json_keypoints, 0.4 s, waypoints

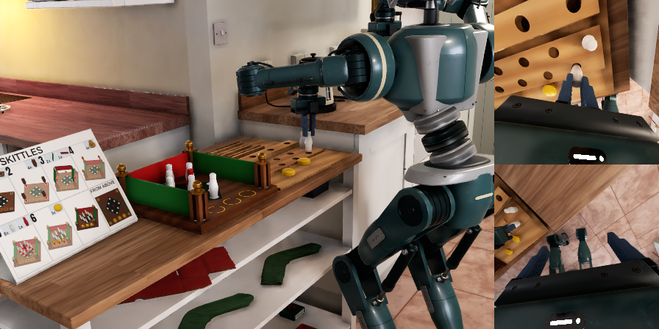R 389 -150 1048, 0 0 -100, 0 -100 0, 110. L 419 142 819, 0 0 -100, -12 -99 0, 16. Base. Camera -1144 1167 1295, 85 -43 -30, -46 -89 -4
{"right": {"points": [389.0, -149.9, 1168.5, 389.1, -84.9, 1048.5, 388.9, -214.9, 1048.5]}, "left": {"points": [419.2, 142.1, 939.4, 416.9, 124.3, 819.5, 421.2, 159.7, 819.4]}, "base": [0.0, 0.0, 0.000]}

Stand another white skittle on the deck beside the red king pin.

{"left": {"points": [372.4, 258.4, 1013.1, 370.8, 243.5, 893.1, 374.2, 273.2, 893.1]}}
